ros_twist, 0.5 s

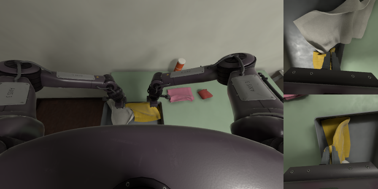R 399 -78 166, 2 1 -100, -100 -1 -2, 5. L 392 142 162, 2 -8 -100, 100 1 2, 3. Base. Head 0 62. Camera 121 1 851, 47 0 -88, 0 -100 0

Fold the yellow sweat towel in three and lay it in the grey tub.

right_twist: {linear: {x: -0.030, y: -0.019, z: 0.113}, angular: {x: 0.04, y: -0.05, z: 0.00}}
right_gripper: {position: 0.001}
left_twist: {linear: {x: -0.019, y: -0.019, z: 0.119}, angular: {x: -0.04, y: -0.05, z: 0.00}}
left_gripper: {position: 0.000}
cmd_vel: {linear: {x: 0.000, y: 0.000}, angular: {z: 0.000}}
head: {pan: 0.00, tilt: 0.00}
